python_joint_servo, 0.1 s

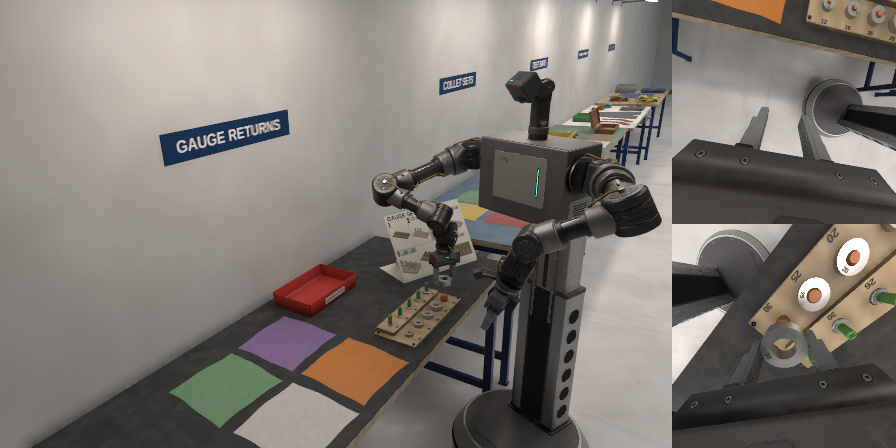R joints 76 22 -122 135 -71 -35 121, 278 -193 105, 0 0 -100, 99 -17 0, 56. L joints 99 44 -123 111 -43 -1 85, 503 233 213, 12 -32 -94, -94 -35 0, 42. Torso joints 925. Base. Camera 1478 1082 985, -47 -81 -34, -86 51 -5
right.servo_j([1.321, 0.382, -2.133, 2.354, -1.243, -0.618, 2.104])
right.gripper.move(0.056)
left.servo_j([1.726, 0.761, -2.139, 1.944, -0.755, -0.026, 1.477])
left.gripper.move(0.042)
torso.move(0.925)
base.move(0.000, 0.000, 0.000)

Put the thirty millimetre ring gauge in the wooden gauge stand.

right.servo_j([1.291, 0.388, -2.133, 2.321, -1.230, -0.636, 2.064])
right.gripper.move(0.049)
